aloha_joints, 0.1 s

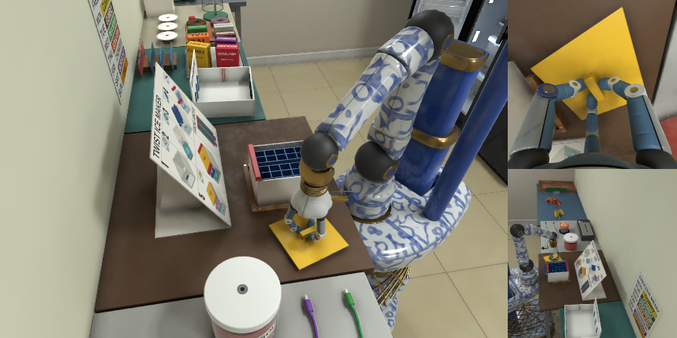R joints 10 -10 12 135 3 55 -20, 321 15 26, 0 0 -100, 94 35 0, 20, tips 0 -18 146, 16 9 146, -16 8 146. Torso joints 397. Base. Camera 748 353 731, -45 -57 -69, -79 62 -1
[0.174, -0.179, 0.205, 2.361, 0.050, 0.960, -0.355, 0.14, 0.000, -0.018, 0.146, 0.016, 0.009, 0.146, -0.016, 0.008, 0.146, 0.397, 0.000, 0.000, 0.000]

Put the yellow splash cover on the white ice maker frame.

[0.174, -0.179, 0.205, 2.361, 0.050, 0.961, -0.355, 0.03, 0.000, -0.014, 0.145, 0.010, 0.006, 0.144, -0.011, 0.007, 0.145, 0.397, 0.000, 0.000, 0.000]
